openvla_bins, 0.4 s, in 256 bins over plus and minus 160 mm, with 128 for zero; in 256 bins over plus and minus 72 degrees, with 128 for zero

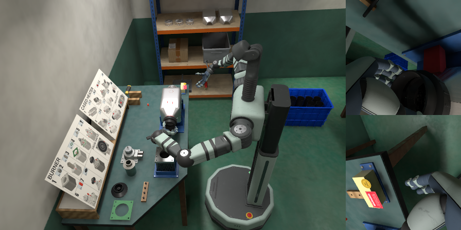R 189 -282 2040, -92 33 -20, 11 71 69, 81, tips 13 -19 99, 17 95 102, 3 99 100, -11 99 97. L -24 71 1626, 5 -68 73, -71 -54 -46, 68, tips 13 2 105, 18 -78 105, 3 -80 105, -11 -76 102. Base. Camera 2060, -7 -73 -68

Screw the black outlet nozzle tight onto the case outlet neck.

128 128 128 128 128 128 254 128 128 128 128 128 128 128 128 128 128 128 128 128 123 133 128 128 128 169 128 128 128 128 128 128 128 128 128 128 128 128 128 128 128
